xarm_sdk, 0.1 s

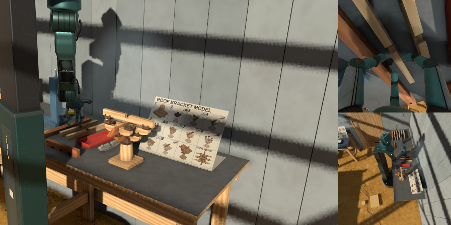R 296 374 56, 0 0 -100, -68 -73 0, 50, tips 0 -33 152, 29 17 152, -29 16 152. Base. Camera -513 -1314 696, 65 71 -29, 75 -66 7
arm.set_servo_cartesian([295.7, 374.1, 56.3, 179.9, -0.2, -43.0])
arm.set_gripper_position(286)
arm.move_thumb(0.0, -33.2, 152.4)
arm.move_index(28.8, 16.6, 152.3)
arm.move_middle(-28.5, 16.5, 152.3)
base.move(0.0, 0.0, 0.0)

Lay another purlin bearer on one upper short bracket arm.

arm.set_servo_cartesian([295.7, 374.2, 35.2, 180.1, -0.1, -43.0])
arm.move_thumb(0.0, -33.3, 152.4)
arm.move_index(28.4, 16.7, 152.2)
arm.move_middle(-28.6, 16.1, 152.4)
